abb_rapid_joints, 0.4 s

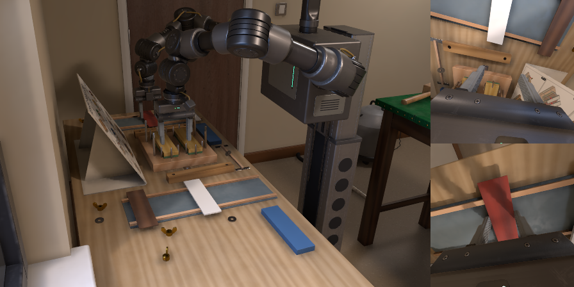R joints 105 45 -125 88 -66 11 39, 551 -414 25, 0 0 -100, -100 -5 0, 51. L joints 115 14 -117 91 -69 24 79, 559 140 150, 0 0 -100, 100 6 0, 74. Torso joints 718. Base. Camera 817 1257 661, -30 -86 -42, -95 32 2
T_ROB_R: MoveAbsJ [104.6,44.6,-125.4,87.8,-65.6,11.3,39.3], vmax, fine, tool0;
T_ROB_R: g_MoveTo 50.7;
T_ROB_L: MoveAbsJ [115.3,14.3,-116.7,91.0,-69.4,24.1,78.6], vmax, fine, tool0;
T_ROB_L: g_MoveTo 73.9;
Set_torso [718.1];
Set_base [0.0,0.0,0.0];

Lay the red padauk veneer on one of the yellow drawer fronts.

T_ROB_R: MoveAbsJ [106.3,44.6,-124.6,89.1,-67.4,11.8,40.4], vmax, fine, tool0;
T_ROB_R: g_MoveTo 41.2;
T_ROB_L: MoveAbsJ [115.3,14.4,-116.7,91.1,-69.4,24.1,78.6], vmax, fine, tool0;
